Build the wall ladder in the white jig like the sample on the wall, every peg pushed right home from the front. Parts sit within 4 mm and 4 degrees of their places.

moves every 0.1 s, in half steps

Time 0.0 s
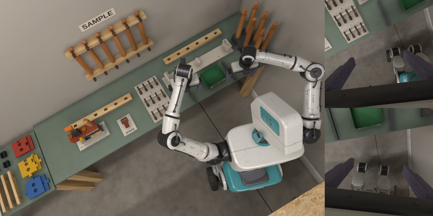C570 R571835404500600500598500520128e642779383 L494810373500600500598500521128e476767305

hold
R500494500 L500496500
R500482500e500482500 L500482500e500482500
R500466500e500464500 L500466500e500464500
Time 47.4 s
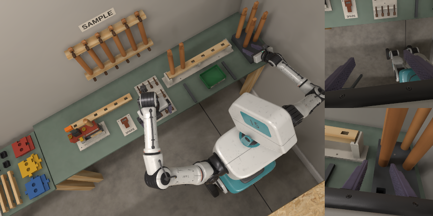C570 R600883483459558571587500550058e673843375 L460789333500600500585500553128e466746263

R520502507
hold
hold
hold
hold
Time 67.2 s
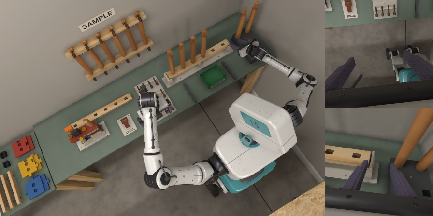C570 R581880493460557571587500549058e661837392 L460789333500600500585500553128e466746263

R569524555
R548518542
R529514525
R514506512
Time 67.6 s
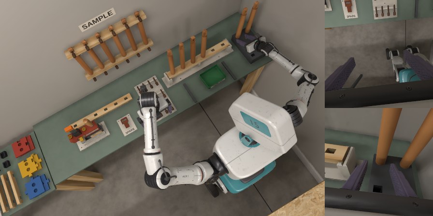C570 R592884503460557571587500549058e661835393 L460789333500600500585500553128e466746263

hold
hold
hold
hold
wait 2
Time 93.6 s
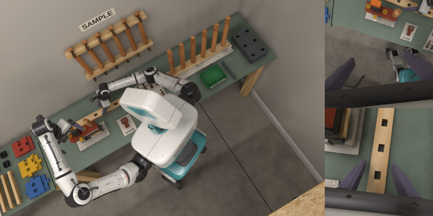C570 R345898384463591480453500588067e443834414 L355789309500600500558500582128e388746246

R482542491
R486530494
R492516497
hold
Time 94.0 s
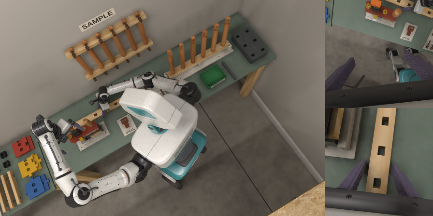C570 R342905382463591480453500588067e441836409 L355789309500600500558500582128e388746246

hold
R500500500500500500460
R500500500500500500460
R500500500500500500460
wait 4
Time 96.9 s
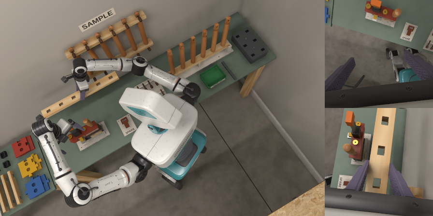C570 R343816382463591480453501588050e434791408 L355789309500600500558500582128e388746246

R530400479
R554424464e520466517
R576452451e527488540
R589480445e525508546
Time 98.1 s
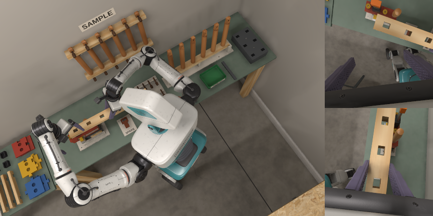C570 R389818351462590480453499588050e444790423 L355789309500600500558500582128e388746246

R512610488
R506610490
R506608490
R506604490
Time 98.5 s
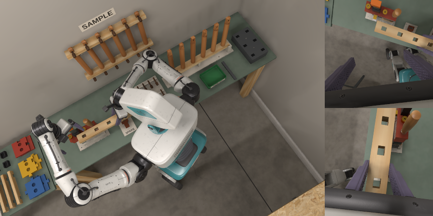C570 R390842349462591480453500588050e445805426 L355789309500600500558500582128e388746246

R505596493
R504570496
R503544496
R502520499
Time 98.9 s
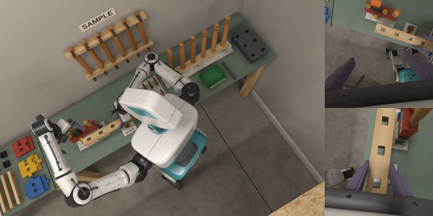C570 R391857348463591480453500588050e447814427 L355789309500600500558500582128e388746246

hold
hold
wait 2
R500496500
hold
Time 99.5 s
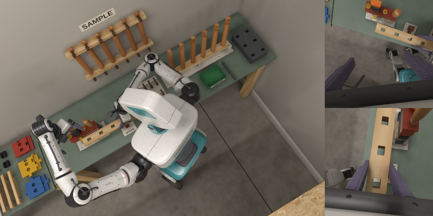C570 R391856348463591480453500588050e447814427 L355789309500600500558500582128e388746246

hold
hold
B499500503
B498500511
B497500523
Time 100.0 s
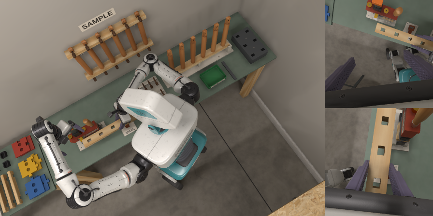C570 R391856346463591479451500587050e446814426 L355789306500600500556500583128e389746245

R499498498 L501500497 B495500535
B494500546
R501498497 L500500496 B492499555
B491499563
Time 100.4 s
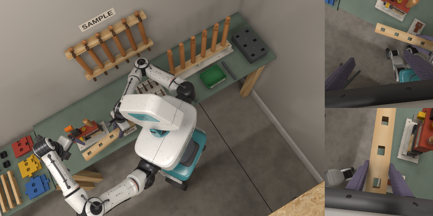C570 R389856331467591474438500579050e433814420 L361789286500600500543500590128e401746232

B490499569
R499498498 B490500573
B490500576
B490499576
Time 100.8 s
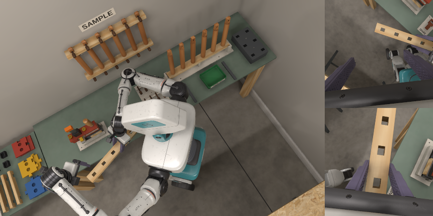C570 R392856308474591467422500563050e415814405 L374789259500600500522500598128e425746215

B490499574
L502498502 B490499570
B491499564
B492500557
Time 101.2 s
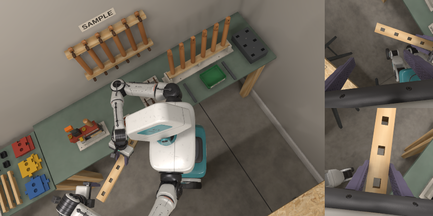C570 R399856289481591463411500545050e401814388 L392789237500600500501500600128e452746205

B493500548
R500500502 B495500538
L500500502 B497500527
L497500503 B498500515
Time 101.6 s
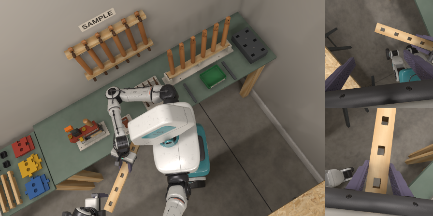C570 R404856280485591461407500536050e395814377 L403789227500600500490500600128e468746201

R500498502 B497500504
B492500499
B483500499
R502498501 B473500500
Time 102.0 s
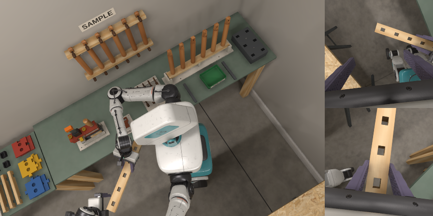C570 R407856280485591461407500536050e398814377 L405789228500600500490500600128e472746202

B463500500
B455500500
B448500500
B443500500
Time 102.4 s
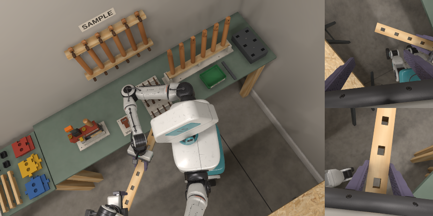C570 R430856283485591461407500536050e417814379 L428789230500600500490500600128e491746204

B438500500
B435500500
B433500500
B432500500
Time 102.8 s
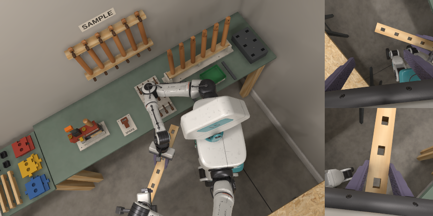C570 R459856285485591461407500536050e445814382 L457789233500600500490500600128e519746206

B433500499
B435500499
B439500500
B444500500
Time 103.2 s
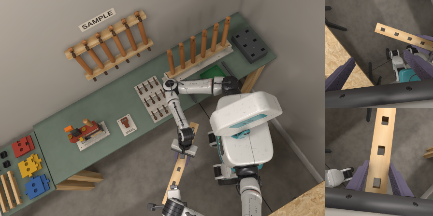C570 R487856288485591461407500536050e474814385 L485789236500600500490500600128e547746209

B450500500
B457500500
B466500500
B475500500
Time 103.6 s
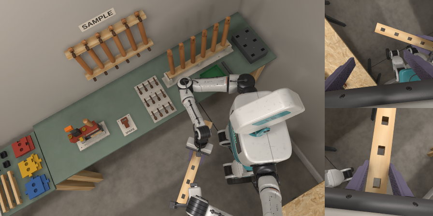C570 R505856290485591461407500536050e493814386 L503788237500600500490500600128e567746211

B484500500
B493500499
B499500494
B501500485
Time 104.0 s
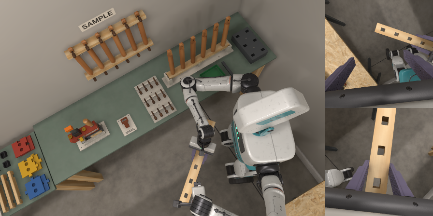C570 R507856291484591461407500537050e498814387 L504789238500600500492500600128e570746212

B500500473
R501498502 L499500504 B499500461
B499500451
B500500442
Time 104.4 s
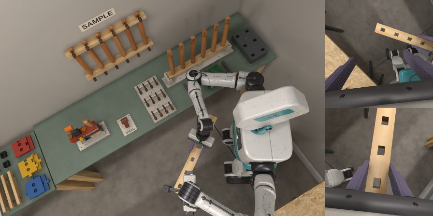C570 R504856303480591463413500549050e506814398 L494789251500600500504500600128e558746215

B500500435
R500498502 B500500429
L500498502 B500500425
R500498502500502500500 B500500424
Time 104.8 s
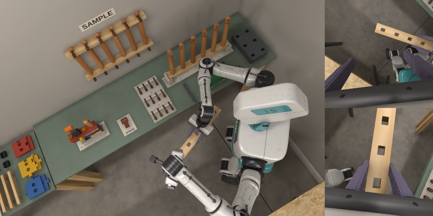C570 R501856323472591468425500567050e524814415 L481789275500600500526500596128e536746225

B500500424
B500500426
B500500430
B500500436
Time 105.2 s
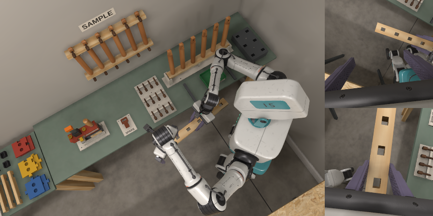C570 R504856343466591476443500582050e547814428 L473789301500600500547500588128e515746241

B500500444
L501500497 B500500453
B500500463
R499500498 B500500473
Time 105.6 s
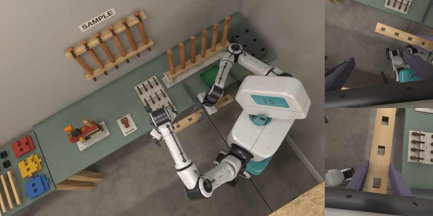C570 R507856355463591480454500589050e563814433 L471789317500600500558500581128e504746253

B500500485
R500498496500498500500 L500500496
hold
L499500498
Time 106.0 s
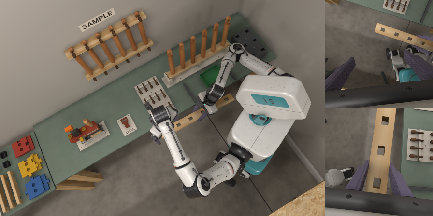C570 R508856356463591481455500589050e566814434 L471789318500600500560500580128e502746255

hold
hold
hold
hold
R501490511
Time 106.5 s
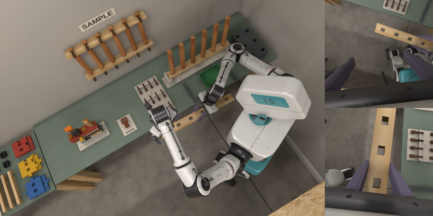C570 R508856356463591481455500589050e566814434 L471789318500600500560500580128e502746255

R503478528
R504458550
R504444568
R506434580500498500500
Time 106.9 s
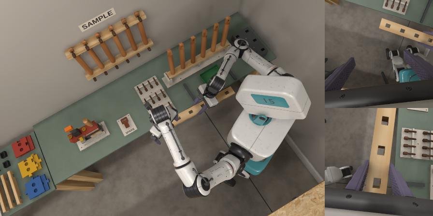C570 R508848366463591481455500589050e572811439 L471789318500600500560500580128e502746255

R506432585
R504430586
R506432585
R506432585501500502500
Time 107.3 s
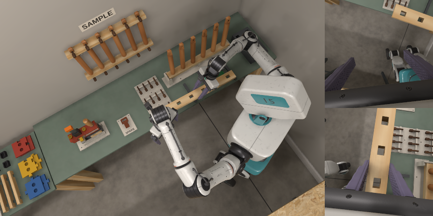C570 R510833385463591480454501589050e582805446 L471789318500600500560500580128e502746255

R507432587
R505432588500500500500
R504436590
R506444594503500501500
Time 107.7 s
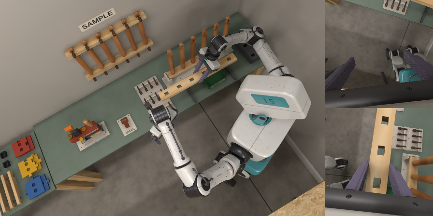C570 R511819404463591479453501588050e590800450 L471789318500600500560500580128e502746255

R506450598
R506460603500500500500
R507470605e533472507
R507478607501500502500e538468507
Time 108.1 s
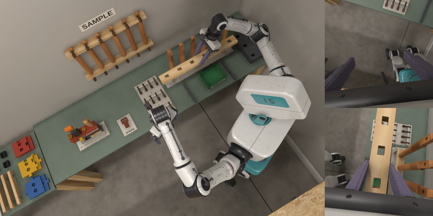C570 R513810426464591479452501587050e596795451 L471789318500600500560500580128e502746255

R507478609
R507480607
R507482607503500501500
R506484603
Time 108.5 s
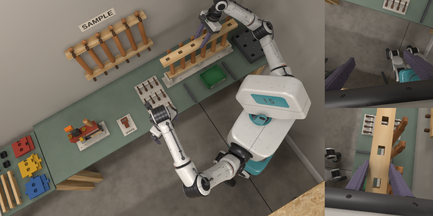C570 R514806447463590478451501587050e597790451 L471789318500600500560500580128e502746255

R506484594
R503488571
R500492543
R499496519502500499500
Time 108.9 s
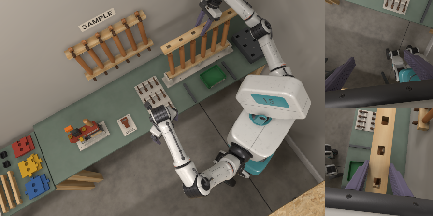C570 R516803466463590479451500587050e594785449 L471789318500600500560500580128e502746255

hold
R500500500
hold
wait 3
R497500499
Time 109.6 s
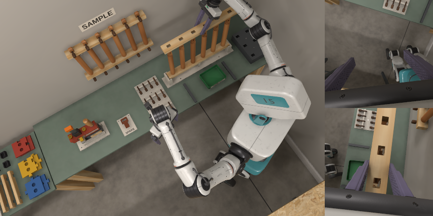C570 R516803467463591479451500587050e593785449 L471789318500600500560500580128e502746255

hold
hold
hold
R502508499
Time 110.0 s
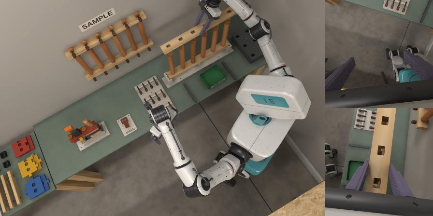C570 R515803467463591479451500587050e593785448 L471789318500600500560500580128e502746255

R503518496500502500500
R501524497
R502522499498500501500
R502522499
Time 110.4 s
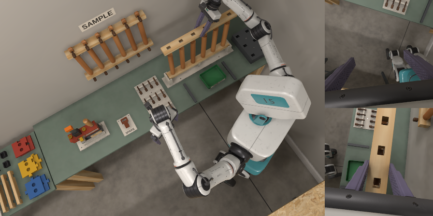C570 R516808466463591479451500587050e595789450 L471789318500600500560500580128e502746255

R500520500
R500524500
R500530500e513514507
R500536500e515516508
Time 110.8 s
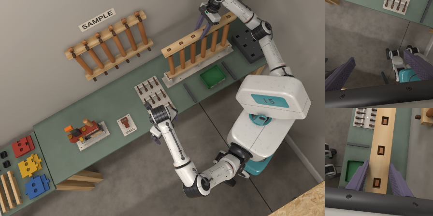C570 R516813466463590479451500587050e597793452 L471789318500600500560500580128e502746255

R500536500
R502530499
R502522499
R500512500
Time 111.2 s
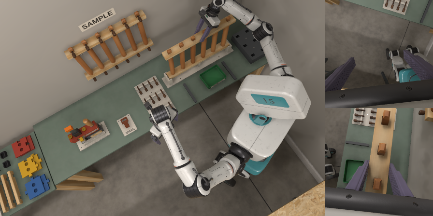C570 R516820466463590479451501587050e600797453 L471789318500600500560500580128e502746255

R500502500
hold
hold
R500502500499500498520
hold
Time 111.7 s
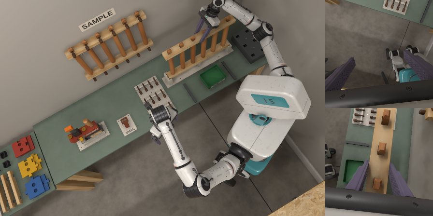C570 R516821466463590479451501587050e600797453 L471789318500600500560500580128e502746255

hold
hold
hold
hold
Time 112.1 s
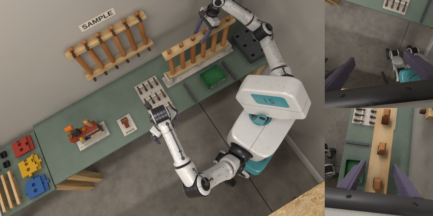C570 R516821466463591479451501587070e600797453 L471789318500600500560500580128e502746255

R503492501
R507480505
R509458495
R509438475
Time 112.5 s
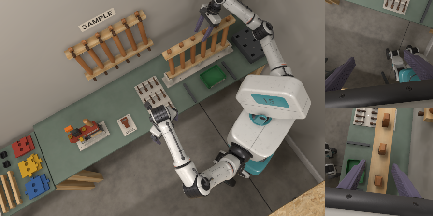C570 R517815466463591478451501587070e599795452 L471789318500600500560500580128e502746255

R503428449
R494428429e495460491
R487452414e505466493
R485492406500500500500
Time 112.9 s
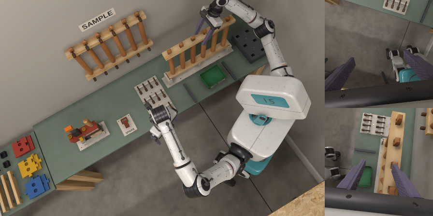C570 R516803449463591479452500587070e599787451 L471789318500600500560500580128e502746255

R486530408
R489554418
R492556437
R494540458
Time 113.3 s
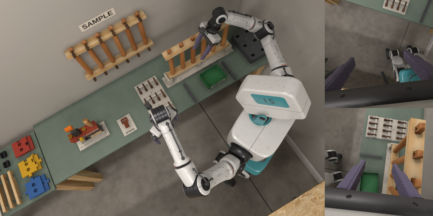C570 R513813433463591480452500587070e600793452 L471789318500600500560500580128e502746255

R498522479
R498510492
hold
R500500500
hold
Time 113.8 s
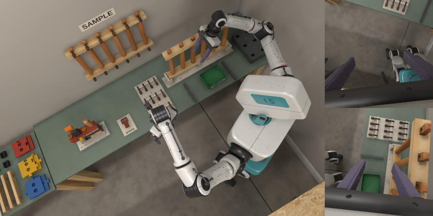C570 R513814431463591479451501587070e600794453 L471789318500600500560500580128e502746255

hold
hold
R501500502
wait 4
R496504497
R494508492498498501500
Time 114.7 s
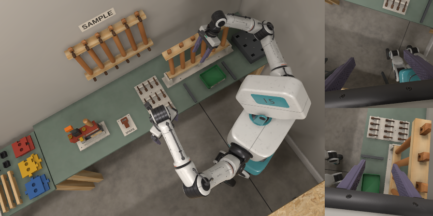C570 R513815431463591479451501587070e600794453 L471789318500600500560500580128e502746255

R489512488499496503500
R486516482497494504500
R483520475497492506500e491526500
R477524469495490507500e486536498
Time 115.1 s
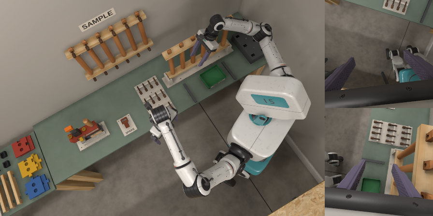C570 R509819426461589475447501585070e599798453 L471789318500600500560500580128e502746255

R474528464495490507500e483538498
R472530460493490508500e482542496 Le498496496
R471534454492488511500e481550494
R471534450491488514500e485558492
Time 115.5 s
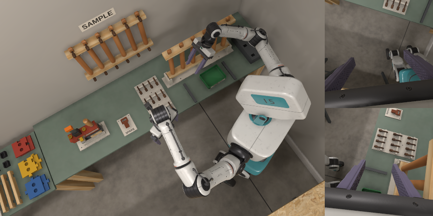C570 R503826417458584467440501580070e595807452 L471789318500600500560500580128e502747255

R472532447488488515500e487566489
R472530442486488516500e488566486
R474532441484490517500e491572482
R474526441481492519500e495578478
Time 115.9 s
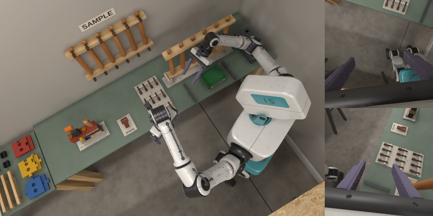C570 R497833404451574454433502574070e592822449 L471789318500600500560500580128e502746255

R475520443480494522500e499582471
R479518448481496524500e503586467
R482514453478500523500e509588461
R484508461476504524500e517588455
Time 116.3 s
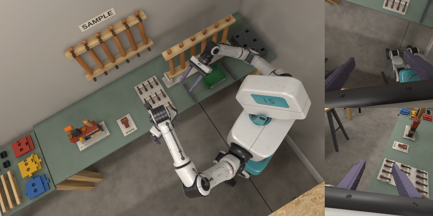C570 R493836393440556443432502573070e592841441 L471789318500600500560500580128e502746255

R487504471475508525500e523586449
R491504482476512524500e529584444
R494504497476516524500e535582438
R498506513478520523500e542576433
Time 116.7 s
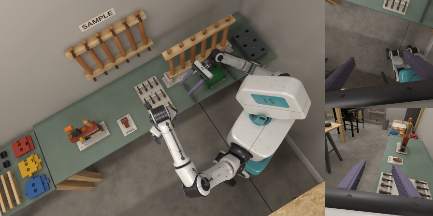C570 R491837391426533442439504579070e599859429 L471789318500600500560500580128e502746255

R504510525479524520500e548570428
R510514536480528517500e553564425
R516520548482532516500e556556421
R523526560485534515500e559548419
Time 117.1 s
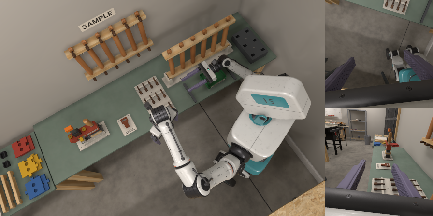C570 R494841400411515456457509590070e610873413 L471789318500600500560500580128e502746255

R531532567488536511500e561538418
R542540571489538506500e563530417
R550544573492540502500e563522417
R557548574496540500500e562512420
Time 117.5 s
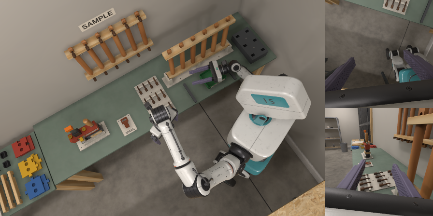C570 R503849416402508483485514598070e624880395 L471789318500600500560500580128e502746255

R565550572499538498500e561504423
R572552568500536496500e556498426
R576552564501534493500e553494429
R578548558503534489500e550488436
